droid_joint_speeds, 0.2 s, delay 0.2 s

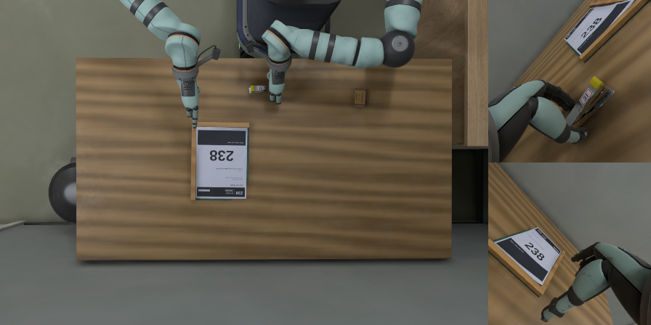R joints 84 102 -64 127 74 -61 81, 551 -320 116, 26 1 -97, 97 0 26, 61, tips 13 -10 103, 13 89 104, 5 37 63. L joints 108 19 -80 100 95 -117 148, 481 -101 16, 0 0 -100, -100 -9 0, 42, tips 12 -12 104, 18 -66 105, 4 -66 105. Torso joints 138. Base. Camera 690 -210 1313, 1 2 -100, 0 100 2

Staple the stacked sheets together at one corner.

[0.00, 0.00, 0.00, 0.00, 0.00, 0.00, 0.00, 0.25, 0.000, 0.000, 0.000, 0.000, 0.000, 0.000, 0.000, 0.000, 0.000, 0.00, 0.00, 0.00, 0.00, 0.00, 0.00, 0.00, 0.65, 0.000, -0.012, 0.000, 0.000, 0.015, 0.000, 0.000, 0.016, 0.000, 0.000, 0.000, 0.000, 0.00]
